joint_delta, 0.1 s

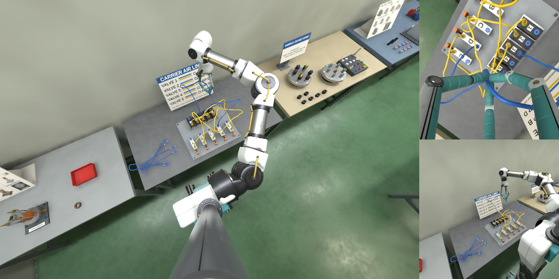R joints 112 44 -102 81 111 -105 33, 591 -322 381, -19 -1 -98, 98 8 -19, 2, tips 0 -9 199, 5 3 200, -6 4 200. Torso joints 500. Base. Head -28 69. Camera 27 -35 1138, 32 -16 -93, -46 -89 0

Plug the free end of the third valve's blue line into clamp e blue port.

R523598493574467511455511t500516494i481489491m519488491 B500500500
